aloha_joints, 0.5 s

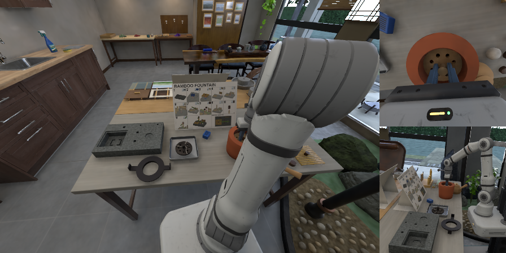R joints 41 6 122 0 52 -28, 356 -259 113, 0 0 -100, -24 -97 0, 21. Torso joints 370. Base. Camera 3 128 606, 71 -19 -68, -27 -96 0
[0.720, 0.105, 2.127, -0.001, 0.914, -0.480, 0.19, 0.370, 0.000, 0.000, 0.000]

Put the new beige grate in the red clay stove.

[0.721, 0.103, 2.126, 0.001, 0.917, -0.483, 0.39, 0.370, 0.000, 0.000, 0.000]
